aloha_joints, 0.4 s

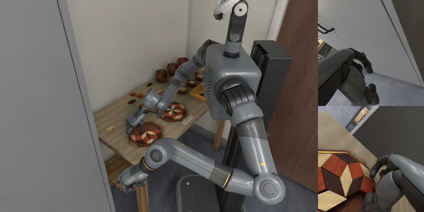R joints 23 41 -61 118 8 -61 33, 488 -37 21, 17 -13 -98, 76 65 4, 20, tips 17 21 108, 26 71 109, 6 44 74, -13 40 66. L joints -21 53 0 135 26 -70 42, 446 364 106, 0 1 -100, -98 -18 -1, 13, tips 17 -26 108, 26 -67 109, 6 -44 74, -13 -40 67. Torso joints 686. Base. Camera 331 872 868, 2 -80 -59, -100 -1 -1
[-0.366, 0.929, 0.004, 2.356, 0.457, -1.221, 0.726, 0.13, 0.017, -0.026, 0.108, 0.026, -0.067, 0.109, 0.006, -0.044, 0.074, -0.013, -0.040, 0.067, 0.398, 0.717, -1.057, 2.056, 0.145, -1.071, 0.575, 0.21, 0.017, 0.021, 0.108, 0.026, 0.071, 0.109, 0.006, 0.044, 0.074, -0.013, 0.040, 0.066, 0.686, 0.000, 0.000, 0.000]

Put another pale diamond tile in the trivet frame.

[-0.363, 0.930, 0.004, 2.356, 0.459, -1.224, 0.727, 0.13, 0.017, -0.026, 0.108, 0.025, -0.067, 0.109, 0.006, -0.044, 0.075, -0.013, -0.040, 0.067, 0.472, 0.779, -1.035, 2.086, 0.312, -1.041, 0.498, 0.20, 0.017, 0.022, 0.108, 0.026, 0.071, 0.109, 0.006, 0.044, 0.074, -0.013, 0.040, 0.067, 0.686, 0.000, 0.000, 0.000]
